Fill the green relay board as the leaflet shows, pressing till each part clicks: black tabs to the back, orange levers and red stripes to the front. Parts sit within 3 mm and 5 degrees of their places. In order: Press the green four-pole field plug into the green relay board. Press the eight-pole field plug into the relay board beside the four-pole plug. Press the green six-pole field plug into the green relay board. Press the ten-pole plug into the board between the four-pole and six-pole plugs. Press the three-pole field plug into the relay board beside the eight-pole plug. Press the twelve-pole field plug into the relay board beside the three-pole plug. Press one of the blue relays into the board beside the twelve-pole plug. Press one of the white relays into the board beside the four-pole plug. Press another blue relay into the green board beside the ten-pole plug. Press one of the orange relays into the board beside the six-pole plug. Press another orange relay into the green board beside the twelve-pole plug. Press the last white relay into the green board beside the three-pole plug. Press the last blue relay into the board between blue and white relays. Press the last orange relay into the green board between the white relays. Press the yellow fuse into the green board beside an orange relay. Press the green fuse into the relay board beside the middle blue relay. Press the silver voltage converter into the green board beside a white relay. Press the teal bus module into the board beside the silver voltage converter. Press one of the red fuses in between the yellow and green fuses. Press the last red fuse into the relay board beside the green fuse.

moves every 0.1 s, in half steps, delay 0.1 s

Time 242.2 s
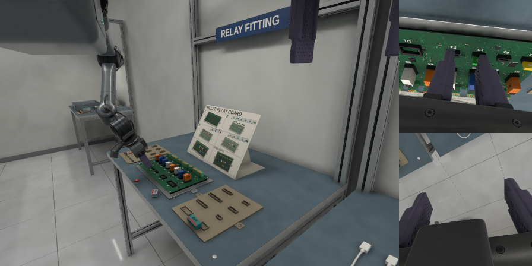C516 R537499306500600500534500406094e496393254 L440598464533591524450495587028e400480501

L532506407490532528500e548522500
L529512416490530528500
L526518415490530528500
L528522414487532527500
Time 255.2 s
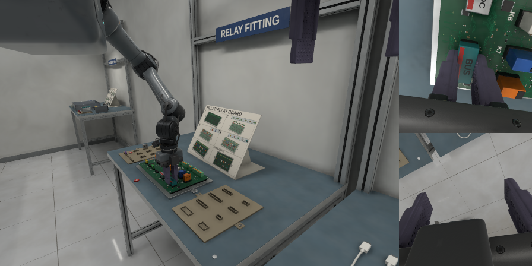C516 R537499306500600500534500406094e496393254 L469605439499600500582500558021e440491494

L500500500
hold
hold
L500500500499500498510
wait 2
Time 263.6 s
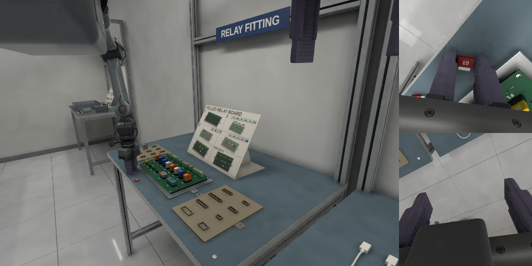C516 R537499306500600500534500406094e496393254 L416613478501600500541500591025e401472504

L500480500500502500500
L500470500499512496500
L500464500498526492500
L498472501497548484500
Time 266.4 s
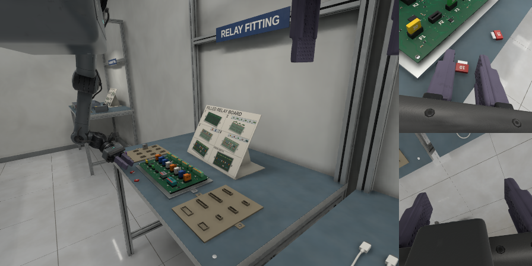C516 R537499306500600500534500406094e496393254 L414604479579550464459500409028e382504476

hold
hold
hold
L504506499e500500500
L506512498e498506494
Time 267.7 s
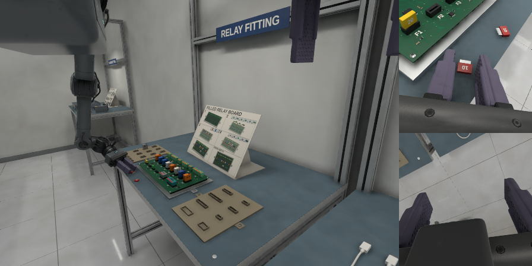C516 R537499306500600500534500406094e496393254 L416610478579550464458500409022e381508471

hold
L500498500
L502490501
L505480503
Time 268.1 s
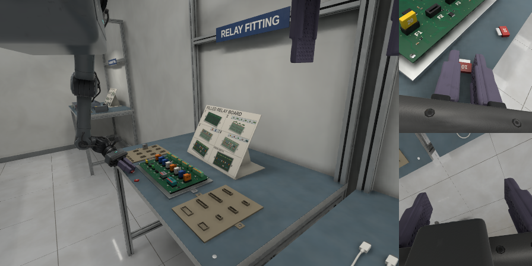C516 R537499306500600500534500406094e496393254 L416609478579550464458500409018e381508472

L509466516495498510500
L513456529491496524500e527392611
L521458554487494540500
L529466562481490554500
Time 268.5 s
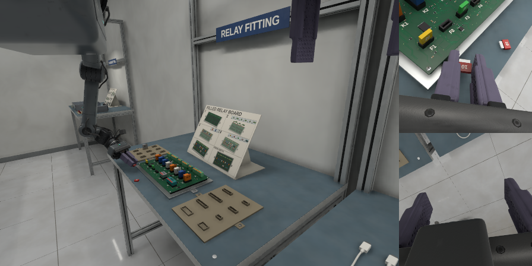C516 R537499306500600500534500406094e496393254 L419602483573558464462491408018e385493488

L533474561479486561500
L531482555481486562500
L529488546483484562500
L531492534488480564500
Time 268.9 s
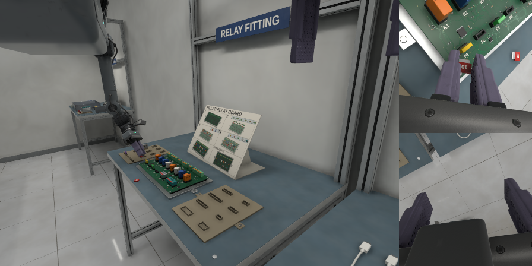C516 R537499306500600500534500406094e496393254 L426597496547579460482465408018e392467503

L532496522491478567500
L530496503496476568500
L528498487502474568500
L526504469508472569500
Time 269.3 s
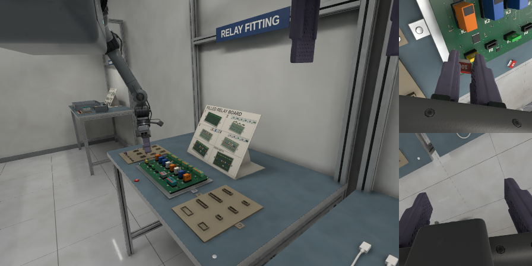C516 R537499306500600500534500406094e496393254 L432596499511592461519460410018e397462505

L526510456513472569500
L524520447515472569500
L521524446516476560500
L516522457515484542500
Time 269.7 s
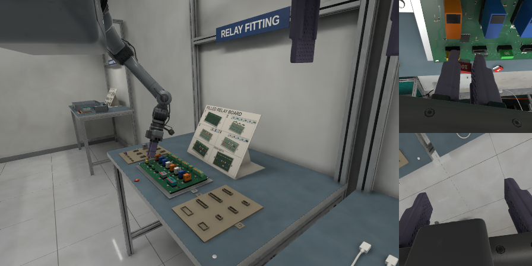C516 R537499306500600500534500406094e496393254 L437599489471590468552487416018e411474504

L509516476509490522500e552532486
L503508491503496510500
hold
hold
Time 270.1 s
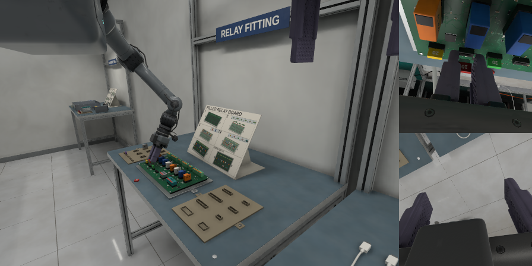C516 R537499306500600500534500406094e496393254 L438601485459587471558500418018e423482501

L500502500
L500506500
L499510498499500498500
L499516498
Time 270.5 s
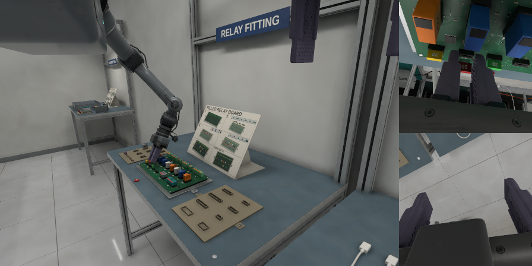C516 R537499306500600500534500406094e496393254 L438602485459587471558500418018e423483501

L500518500498500499500
L502518499
L502520499
L500516500
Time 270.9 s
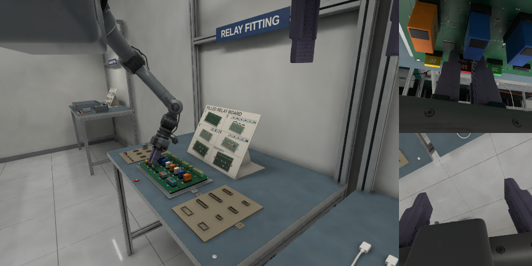C516 R537499306500600500534500406094e496393254 L438605485459586469558498418018e425485500

hold
L500504500
L500500500
L500498500
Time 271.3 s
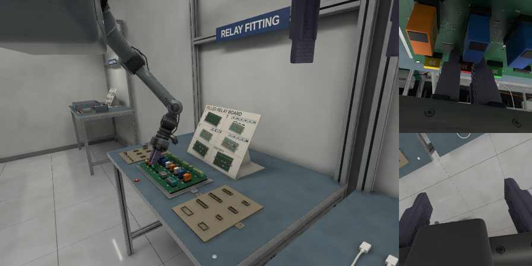C516 R537499306500600500534500406094e496393254 L438605485460586469558498418018e425485500

hold
hold
L500500500500500500510
hold
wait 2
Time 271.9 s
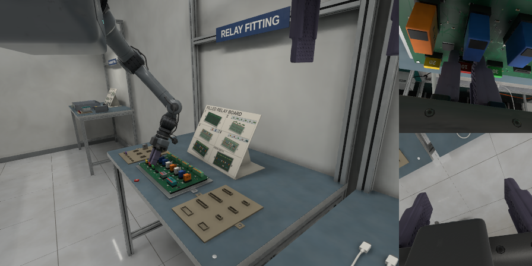C516 R537499306500600500534500406094e496393254 L438605485460587470558498418018e424485500

hold
hold
L502494501
L505486503
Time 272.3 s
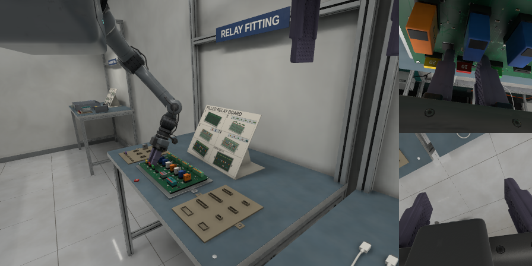C516 R537499306500600500534500406094e496393254 L438605484460587470558498418028e424485500

L507476502504496499500
L505464496508490498500
L496462478517478495500
L480472454528462489500
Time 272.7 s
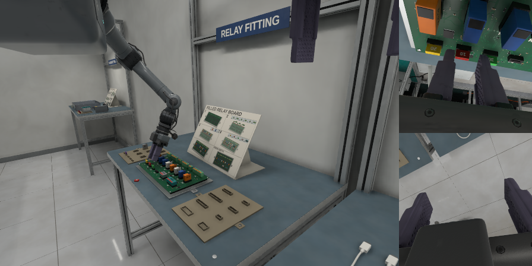C516 R538499306500600500534500406094e496393254 L440599484463589472562501422028e421481502

L469490432535448485500
L464508423538438480500
L465526421535436477500
L467540424530438476500
